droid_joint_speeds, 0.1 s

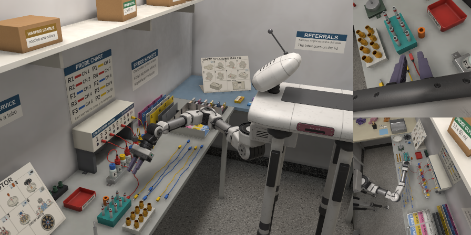R joints 41 94 -84 109 -80 46 -9, 750 268 984, 22 71 -67, 96 -27 3, 23. Torso joints 598. Base. Camera 18 1495 1934, 34 -84 -43, -93 -38 0

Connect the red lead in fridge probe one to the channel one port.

[-0.18, -0.38, -0.17, -0.37, 0.24, 0.25, -0.88, 0.79, 0.000, 0.000, 0.000, 0.00]
